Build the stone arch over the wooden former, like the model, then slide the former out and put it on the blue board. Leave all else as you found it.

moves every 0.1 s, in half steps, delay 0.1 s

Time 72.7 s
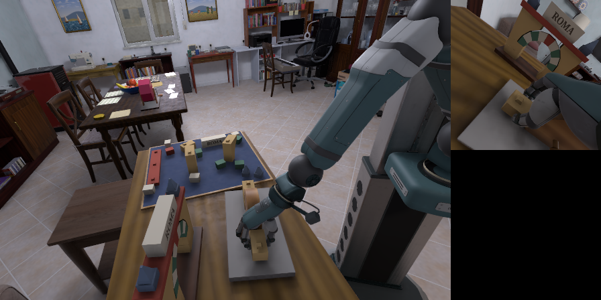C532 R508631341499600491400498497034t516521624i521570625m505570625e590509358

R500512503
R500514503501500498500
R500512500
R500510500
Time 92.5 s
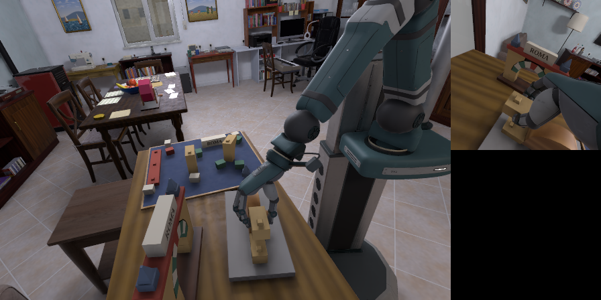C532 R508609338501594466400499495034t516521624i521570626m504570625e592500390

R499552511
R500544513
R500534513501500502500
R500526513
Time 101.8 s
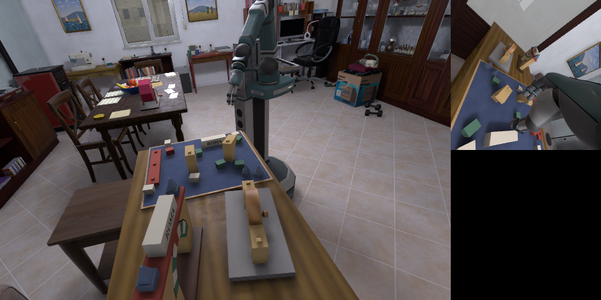C532 R500587498479597489472483405056t515511624i521582626m504582626e550495600

R498500500 B459499518
B463499516
B468499513
B472499511
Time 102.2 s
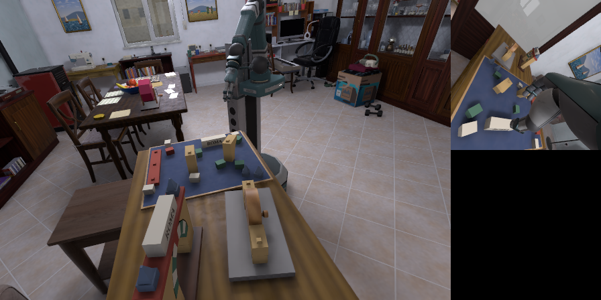C532 R495587510480597488477483404056t515511624i521582626m504582626e539495614

B476499508
B481500506
B486500504
B490500504
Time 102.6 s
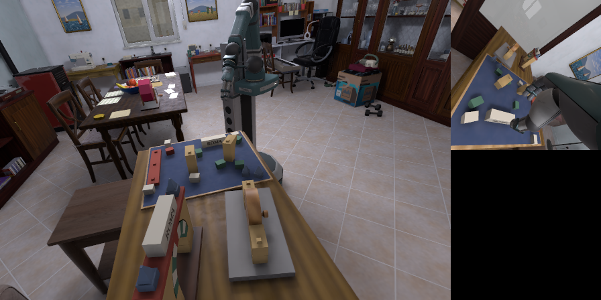C532 R491587517480597487480483403056t515511624i521582626m504582626e532495623

B495500504
hold
hold
R490502484501496506500 B500500500
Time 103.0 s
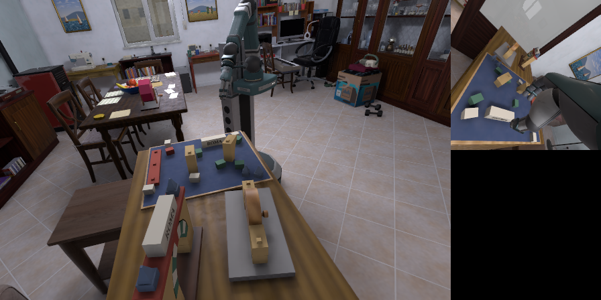C532 R490587518480597487481483403056t515511624i521582626m504582626e531495624

R476504470503490510500
R464508455504488517500
R459508444503484521500
R453508435505482525500
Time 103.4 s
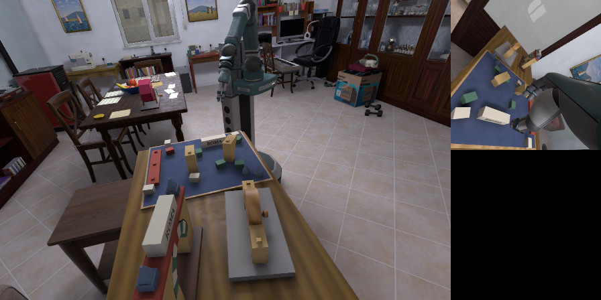C532 R484588510472595488489484402056t515511624i521582626m504582626e527498615

R445510428506480527500
R442514425506478527500
R440516425506478529500
R440524427506480529500
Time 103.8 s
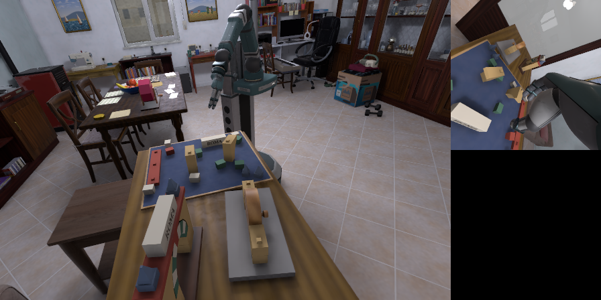C532 R474590496458590487505488401056t515511624i521582626m504582626e522504604

R441538429506480527500
R446556436505482525500
R455570445503484523500
R469578461502488516500
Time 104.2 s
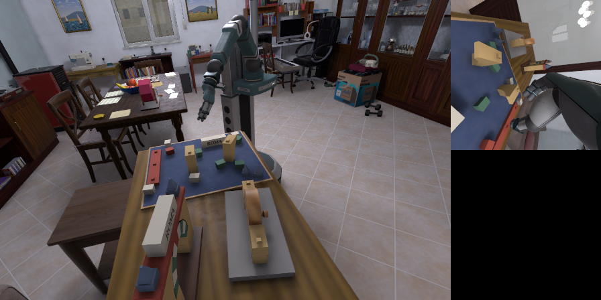C532 R459599480442580484523497403056t515511624i521582626m504582626e513520587

R481582475501494510500
R490578486501496506500
R497572495
R500562500
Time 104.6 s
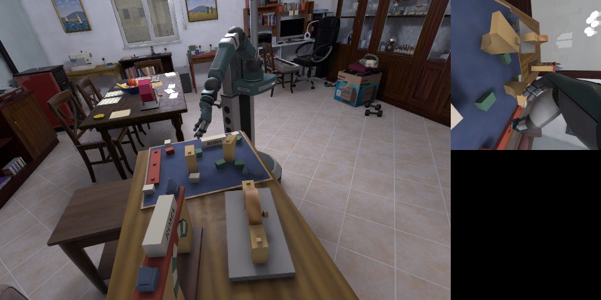C532 R455615475437576482527500404056t515511624i521582626m504582626e510529581

R502552500
R502542500
R502532500
R500518500
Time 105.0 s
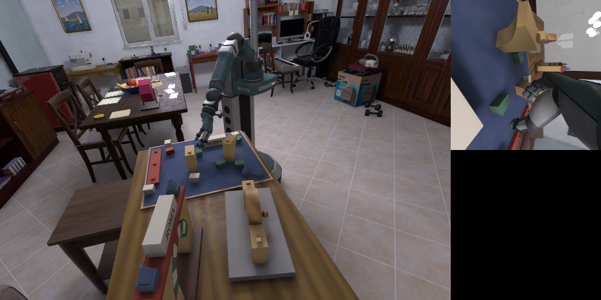C532 R455627475437576482528500404056t515511624i521582626m504582626e508535577

hold
hold
hold
R502516502
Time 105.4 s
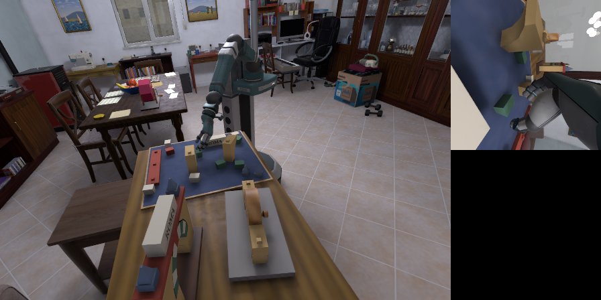C532 R455629475437576482528500404056t515511624i521582626m504582626e508536577

R500534502
R500540502500500502500
R500536500
R502530502
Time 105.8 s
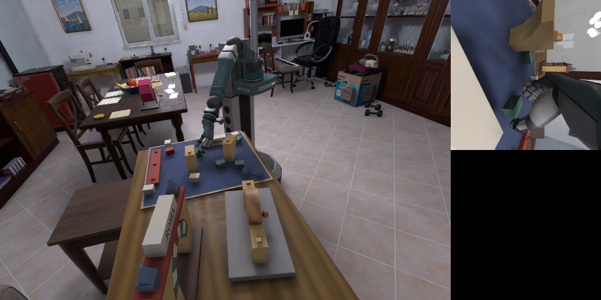C532 R455635475437575482528500404056t515511624i521582626m504582626e507539575

R500522500
R500514500500500500500
hold
hold
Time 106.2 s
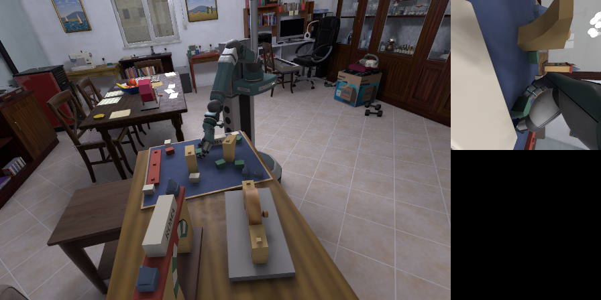C532 R455639475437575482528500404056t515511624i521582626m504582626e506542574

hold
Rt500505500i500496500m500495500
hold
Rt500505500i500495500m500495500
Rt500504500i500495500m500494500
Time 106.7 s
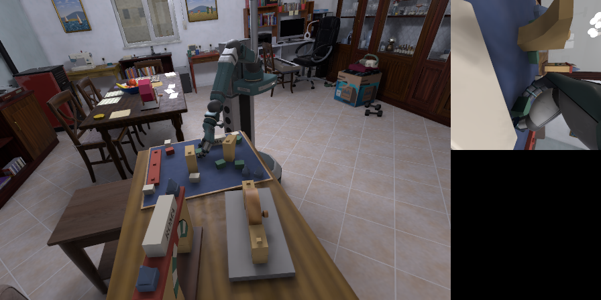C532 R455639475437575482528500404048t515515624i521579626m504578626e506542574

Rt500504500i500494500m500494500
Rt500504500i500494500m500494500
Rt500504500i500494500m500494500
Rt500504500i500494500m500494500
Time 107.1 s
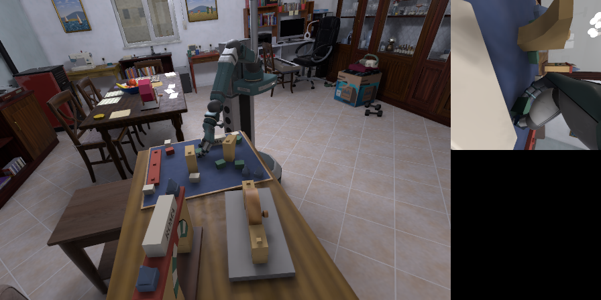C532 R455639475437575482528500404038t515519625i521572626m504571626e506542574

Rt500502499i500497499m500499499
Rt501508499i500495499m500498499
Rt501515497i500493498m500497498
Rt501516497i500491498m500496498
R500492500t501516497i499490498m500494499
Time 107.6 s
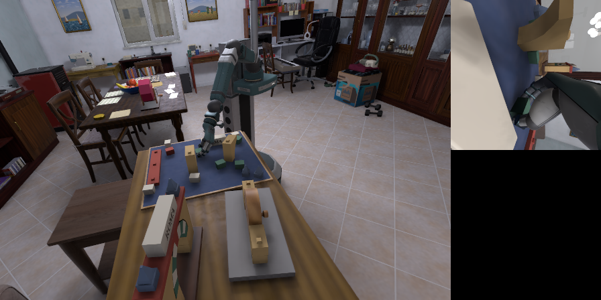C532 R455639475437575482528500404035t515520624i521570626m504570625e506542574

R500478500
R502460502498502498500
R503444505499504496500m500494498
R507436507495508491500
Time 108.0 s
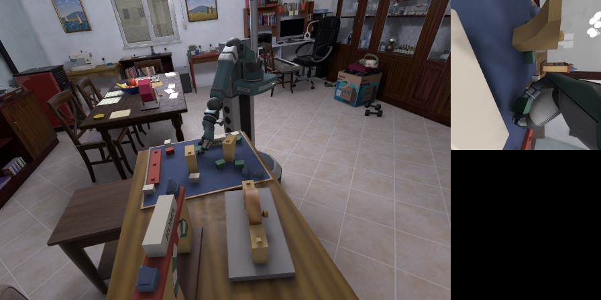C532 R455633475437576482527499404035t515520624i521570626m504570626e507537576

R512438512492514483500
R516446514491518477500
R516458516489520474500
R516468516487522474500
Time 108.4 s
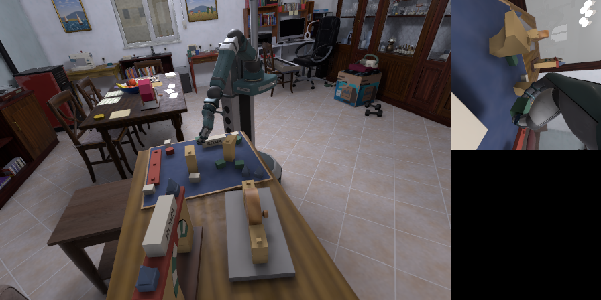C532 R458621478446583484516490402035t515520624i521570626m504570626e510528581

R516472514487522474500
R518474515489522474500
R518476517489522474500
R518476515489522474500
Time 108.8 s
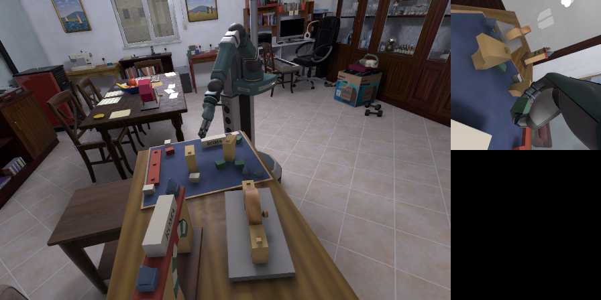C532 R462616481459590484499481402035t515520624i521570626m504570626e511523584

R516478514489522474500
R516478514489522474500
R516476514489522474500
R516476514489522474500
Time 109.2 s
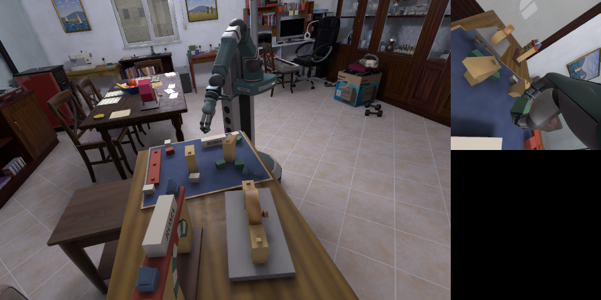C532 R467611484476595481476475406035t515520624i521570626m504570626e514517589

R516476514489522474500
R516478514489522474500t500515497
R514478514489522474500
R514478512489520476500
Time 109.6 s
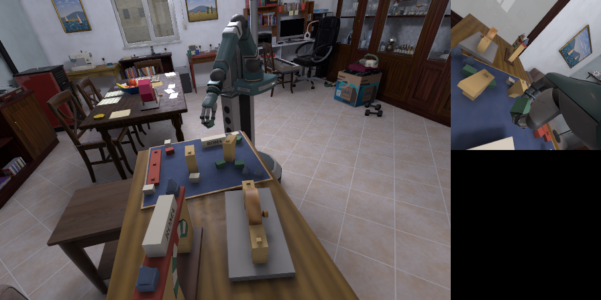C532 R470607487490597476458474413035t515520624i521570626m504570626e515514592

R512480512489520476500
R511482510491518479500
R511484510493516481500
R509486509492514483500
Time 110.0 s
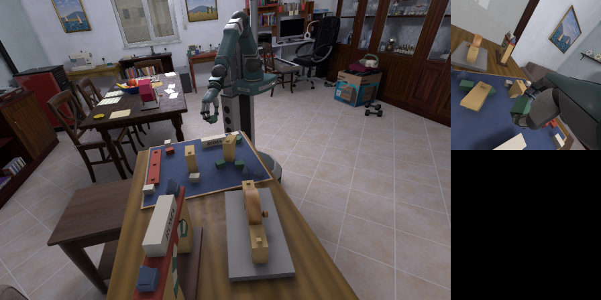C532 R474602489503595469441476423035t515520624i521570626m504570626e517511596

R507488507494512487500
R505490507495510489500
R505492505497508492500
R504494503497506494500
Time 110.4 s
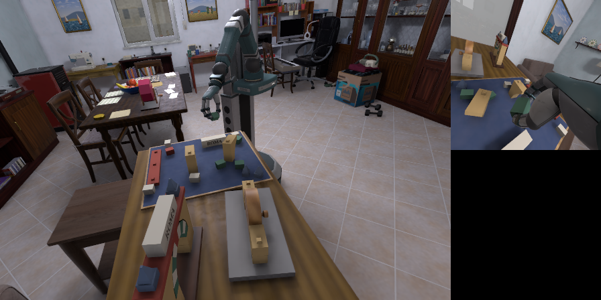C532 R476599491510592463431480430035t515520624i521570626m504570626e518508599

hold
hold
hold
B502500499
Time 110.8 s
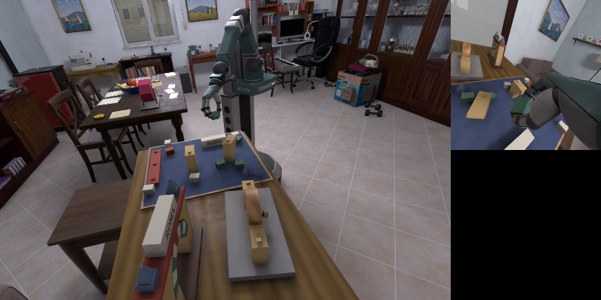C532 R476599491512592462429481432035t515520624i521570626m504570626e519508599

B506500498
B513500495
B521500492
B528500490
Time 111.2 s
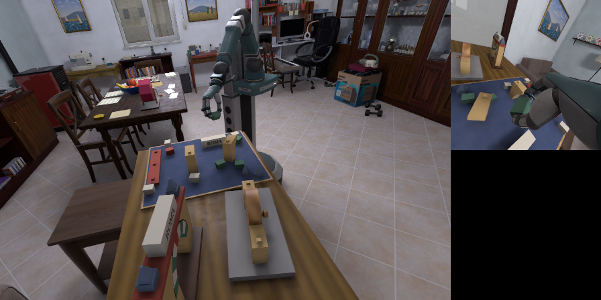C532 R477599489511592462429481432035t515520624i521570626m504570626e520508597

B535500488
R500500500 B541500486
B547499483
B552499481
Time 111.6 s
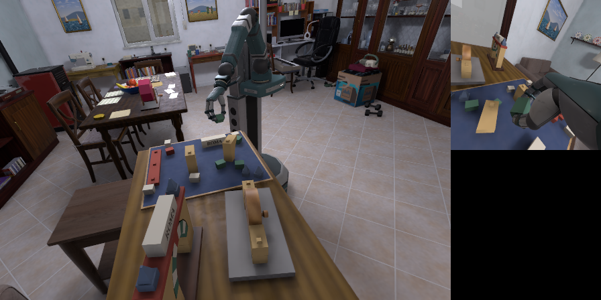C532 R482599478509592462426481436035t515520624i521570626m504570626e531508584

B557499480
R500500500 B560499479
B564499477
B568498476
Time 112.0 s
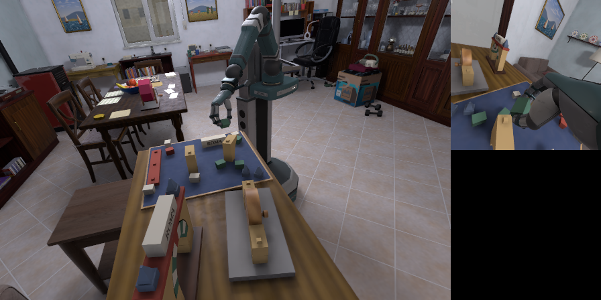C532 R488599465507592461422481440035t515520624i521570626m504570626e541508570

B570498475
B571498475
B572498476
B572498475
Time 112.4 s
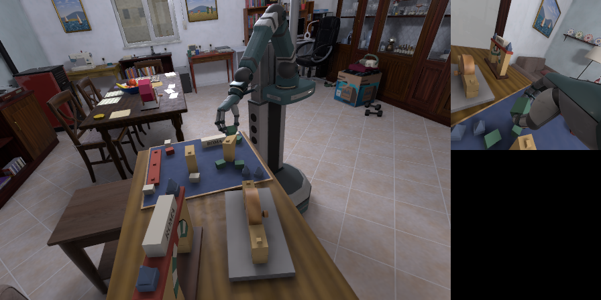C532 R495599446504592461418481446035t515520624i521570626m504570626e555508547

B571498476
B570498476
B568498477
B565499478
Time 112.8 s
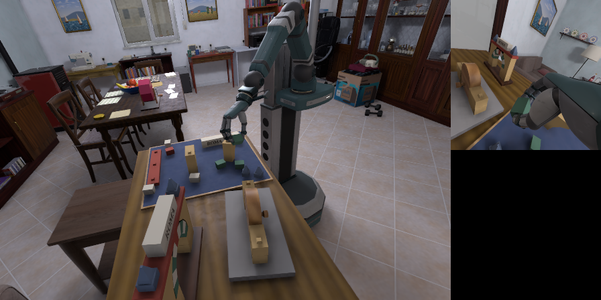C532 R500599427501592461414481453035t515520624i521570626m504570626e568508523

B562499479
B557499479
B553499480
Rt499515497 B548499483
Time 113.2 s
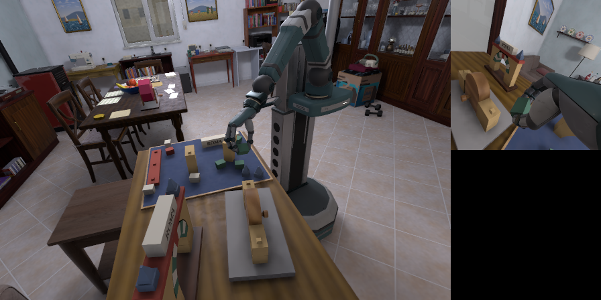C532 R503599410499592461411481458035t515520624i521570626m504570626e578508501

R502500500 B542499485
B535499488
B529499491
B522500493
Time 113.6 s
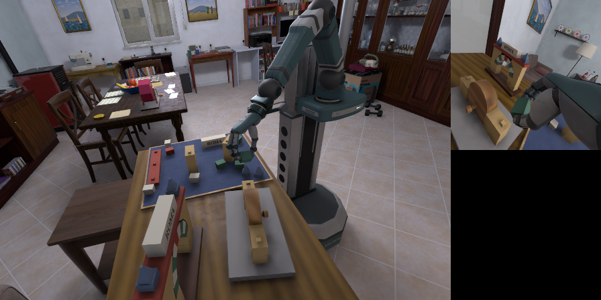C532 R505599398497592461409481463035t513520624i521570626m504570626e585508483

B515500496
B508500497
Rt502515497
hold
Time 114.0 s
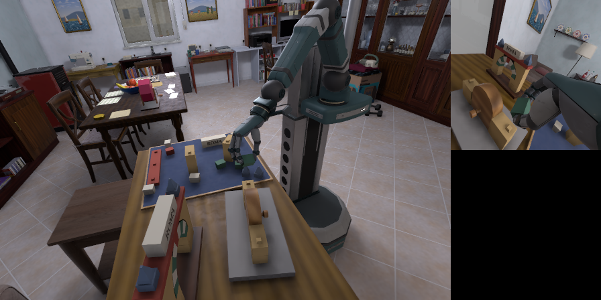C532 R506599395496592461409481463035t513520624i521570626m504570626e586508479

hold
hold
hold
B504500502
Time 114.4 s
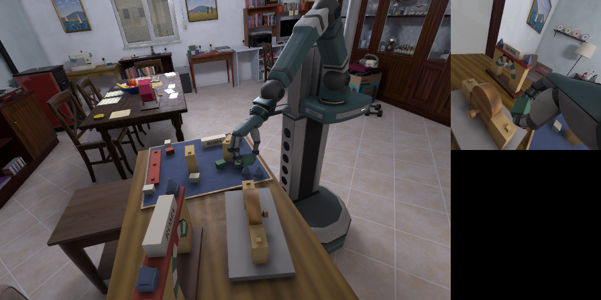C532 R506599395496592461409481463035t514520624i521570626m504570626e586508479

B515500505
B526500508
B527500509
B516500507
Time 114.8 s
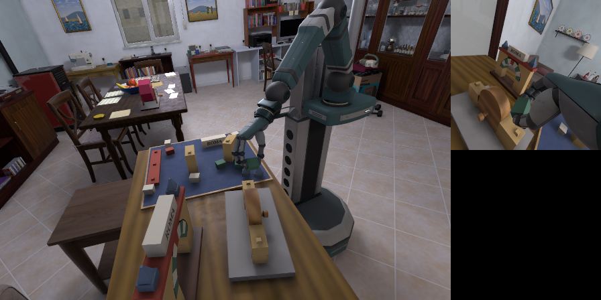C532 R510599387497592461409481462035t514520624i521570626m504570626e589508474

hold
hold
hold
hold
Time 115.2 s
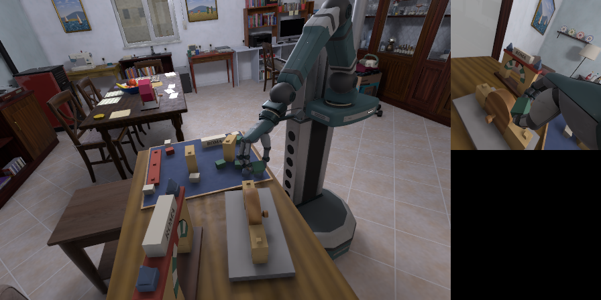C532 R513599384497592460410481461035t514520624i521570626m504570626e591508469

hold
hold
hold
hold
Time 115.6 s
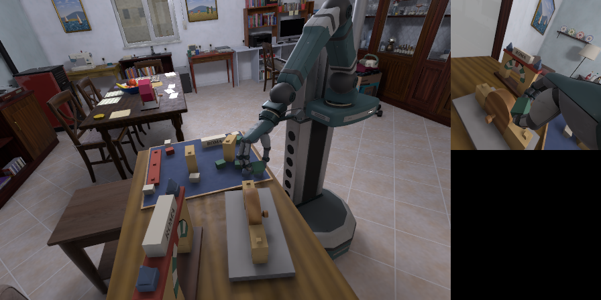C532 R512599384497592461410481462035t514520624i521570626m504570626e591508470

R497504503497504497500
R493508506492510494500
R492510508488514491500
R490512511487518487500
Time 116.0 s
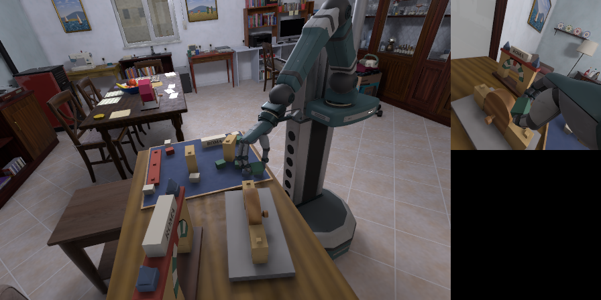C532 R511600385499590456407483468035t514520624i521570626m504570626e590509469

R487516513484520485500
R485518514482522484500
R485518514482522484500
R485518514484520485500t502515497
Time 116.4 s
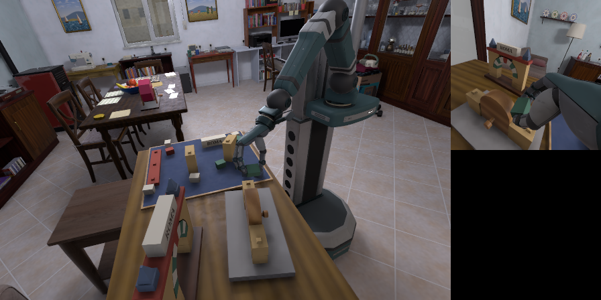C532 R508604387501583445401492486035t514520624i521570626m504570626e588510469

R486526511487518487500
R488534509488516491500
R493540504492510494500
R497544497
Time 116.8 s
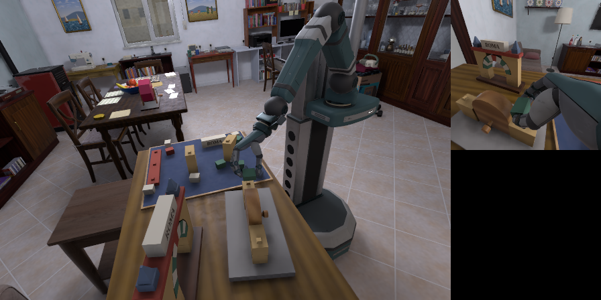C532 R506609388501578438400498497035t515520624i521570626m504570626e585512468

R500538490498500500500
R499530488498500500500
R501514494
hold
